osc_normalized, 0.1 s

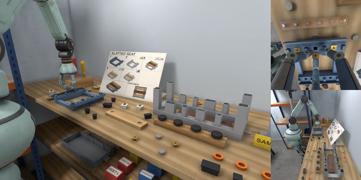R 387 184 71, 0 -1 -100, 83 -56 1, 19, tips 0 -17 146, 17 9 146, -14 8 146. Base. Camera -107 -726 354, 74 60 -30, 63 -78 -2

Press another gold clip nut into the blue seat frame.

[-0.003, 0.013, -0.012, 0.003, -0.006, 0.027, 0.94, 0.000, 0.000, 0.000, 0.000, 0.000, 0.000, 0.000, 0.000, 0.000, 0.000, 0.000, 0.000]
